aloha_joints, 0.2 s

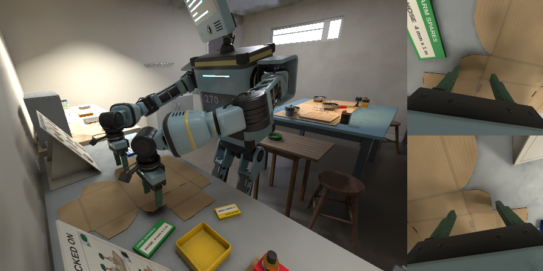R joints 74 21 -63 69 64 -90 40, 565 -150 49, 2 10 -99, 0 -99 -10, 90. L joints 93 22 -98 66 -88 72 -137, 567 137 49, 0 -11 -99, 0 -99 11, 70. Torso joints 500. Base. Camera 771 636 455, -62 -70 -36, -74 67 -4
[1.624, 0.382, -1.710, 1.146, -1.536, 1.258, -2.382, 0.64, 1.297, 0.374, -1.101, 1.199, 1.123, -1.571, 0.703, 0.82, 0.500, 0.000, 0.000, 0.000]

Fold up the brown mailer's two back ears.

[1.575, 0.398, -1.692, 1.130, -1.528, 1.199, -2.426, 0.81, 1.257, 0.380, -1.079, 1.171, 1.139, -1.513, 0.660, 0.82, 0.500, 0.000, 0.000, 0.000]
